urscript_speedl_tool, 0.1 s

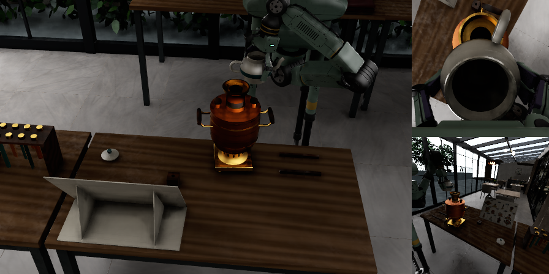R 172 835 1365, -24 97 -10, -36 0 93, 111. Base. Camera 1243, 0 64 77, 100 0 0

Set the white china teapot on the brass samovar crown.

speedl(in_tool([0.051, 0.000, 0.020, 0.00, 0.00, 0.00]), a=5)
rq_move(40)
set_base([0.000, 0.000, 0.00])
